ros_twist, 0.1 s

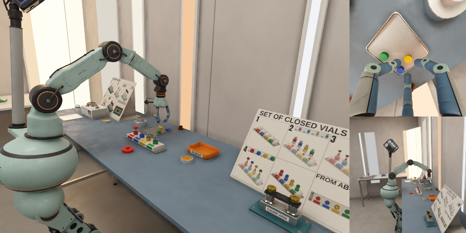R 588 -121 64, 0 0 -100, 98 20 0, 33, tips 0 -25 146, 21 12 147, -21 12 146. Base. Camera -399 -1100 491, 72 63 -28, 66 -75 2

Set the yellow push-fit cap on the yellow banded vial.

twist: {linear: {x: 0.000, y: 0.002, z: -0.036}, angular: {x: 0.00, y: 0.00, z: 0.00}}
gripper: {position: 0.034}
thumb: {thumb_x: 0.000, thumb_y: 0.000, thumb_z: 0.000}
index: {index_x: 0.000, index_y: 0.000, index_z: 0.000}
middle: {middle_x: 0.000, middle_y: 0.000, middle_z: 0.000}
cmd_vel: {linear: {x: 0.000, y: 0.000}, angular: {z: 0.00}}
